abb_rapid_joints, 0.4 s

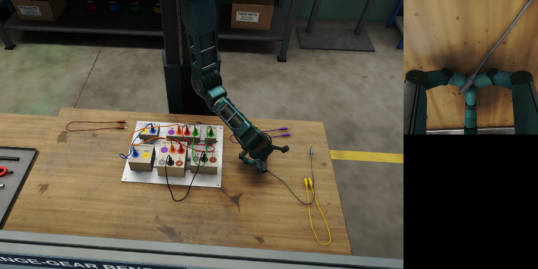R joints -25 3 84 39 -98 75, 313 181 837, 0 0 -100, 66 -75 0, 13, tips 0 -17 136, 12 7 135, -12 7 134. Torso joints 825. Base. Camera 962 -138 1866, -63 11 -77, 17 99 0
MoveAbsJ [-24.6,2.5,83.7,38.5,-97.9,74.8], vmax, fine, tool0;
g_MoveTo 13.3;
Set_thumb [0.0,-16.7,135.5];
Set_index [12.4,7.2,135.2];
Set_middle [-11.9,6.9,134.5];
Set_torso [824.7];
Set_base [0.0,0.0,0.0];

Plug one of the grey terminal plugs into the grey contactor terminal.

MoveAbsJ [-24.6,2.3,85.2,38.6,-98.9,75.7], vmax, fine, tool0;
g_MoveTo 0.0;
Set_thumb [0.0,-11.7,132.5];
Set_index [7.6,3.3,131.2];
Set_middle [-8.9,4.9,132.5];
Set_base [-0.1,0.0,0.0];
